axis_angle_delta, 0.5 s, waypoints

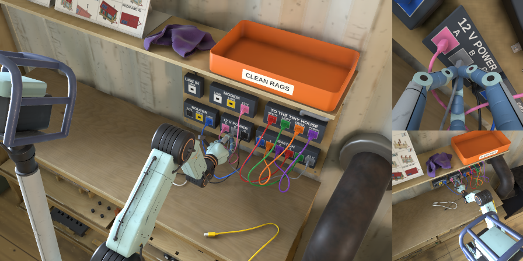R 697 22 136, 100 0 -9, 4 -93 38, 1, tips 0 -7 147, 7 4 147, -8 5 147. Base. Camera -349 -456 1298, 61 37 -70, 52 -85 0

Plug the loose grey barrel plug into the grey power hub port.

position: 0.8 0.0 0.4; rotation: 0.01 0.99 0.14 0.5; gripper: 3.5; thumb: 0.0 2.6 -1.8; index: -3.3 -1.9 -2.9; middle: 3.4 -1.9 -3.0
base: 0.0 0.0 0.0
